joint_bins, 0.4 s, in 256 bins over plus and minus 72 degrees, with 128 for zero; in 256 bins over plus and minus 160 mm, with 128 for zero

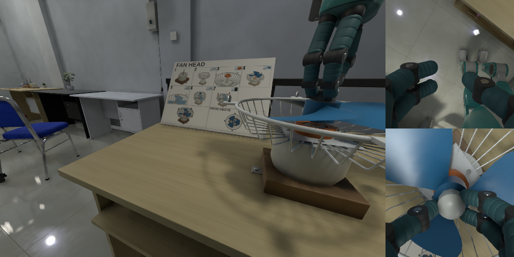R joints 107 91 -65 130 -73 91 130, 390 -252 180, -1 0 -100, -42 91 0, 20, tips 0 -19 145, 12 18 146, -12 18 146. L joints 122 94 -58 127 -56 104 -22, 351 254 294, 0 0 -100, 1 -100 0, 25, tips 0 22 145, 12 -21 146, -12 -21 146. Torso joints 386. Base. Camera 188 -11 195, 93 -11 -34, -12 -99 0

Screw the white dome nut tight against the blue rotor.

132 129 124 129 128 126 186 8 128 133 125 128 125 127 128 125 126 128 128 128 128 128 128 128 52 128 128 128 128 128 128 128 128 128 128 128 128 128
